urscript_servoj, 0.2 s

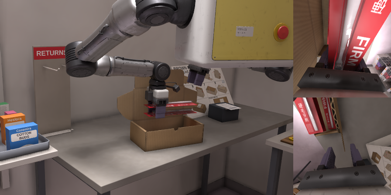R joints 46 34 -50 99 66 -95 -47, 520 -163 238, 0 24 -97, 99 11 2, 44. L joints 58 27 -91 106 58 -84 -2, 408 64 136, 0 1 -100, -99 -10 0, 55. Torso joints 470. Base. Camera -763 542 496, 91 -34 -23, -34 -94 4
servoj([0.8028, 0.5927, -0.8645, 1.7352, 1.1434, -1.6546, -0.8207]) # right
rq_move(135) # right
servoj([1.0152, 0.4724, -1.5949, 1.8586, 1.0116, -1.4588, -0.0400]) # left
rq_move(107) # left
set_torso([0.470])
set_base([0.000, 0.000, 0.0000])

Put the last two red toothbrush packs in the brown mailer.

servoj([0.8025, 0.5933, -0.8644, 1.7361, 1.1436, -1.6548, -0.8204]) # right
servoj([1.0002, 0.4695, -1.6022, 1.8427, 0.9956, -1.4427, -0.0462]) # left
rq_move(112) # left
